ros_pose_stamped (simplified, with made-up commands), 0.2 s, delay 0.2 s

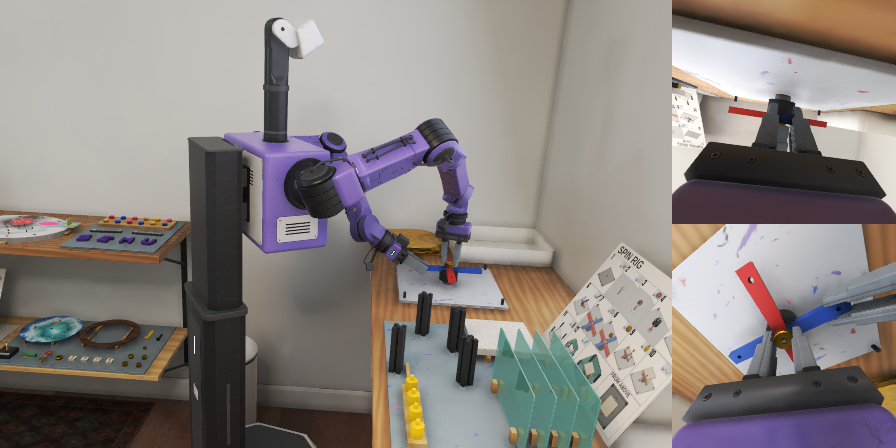R 565 -115 82, -1 1 -100, -65 76 1, 25. L 496 -72 57, 73 -44 -53, 51 86 0, 19. Base. Camera -494 -1383 666, 45 85 -29, 89 -45 5
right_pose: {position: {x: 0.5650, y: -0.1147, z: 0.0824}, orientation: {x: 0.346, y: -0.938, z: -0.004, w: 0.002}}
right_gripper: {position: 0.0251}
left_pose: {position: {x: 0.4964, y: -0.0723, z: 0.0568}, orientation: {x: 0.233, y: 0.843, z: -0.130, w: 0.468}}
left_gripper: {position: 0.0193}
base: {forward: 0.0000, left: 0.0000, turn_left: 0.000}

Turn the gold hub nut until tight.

right_pose: {position: {x: 0.5655, y: -0.1159, z: 0.0832}, orientation: {x: -0.169, y: -0.986, z: 0.001, w: 0.001}}
right_gripper: {position: 0.0001}
left_pose: {position: {x: 0.4963, y: -0.0723, z: 0.0568}, orientation: {x: 0.232, y: 0.843, z: -0.129, w: 0.467}}
left_gripper: {position: 0.0000}
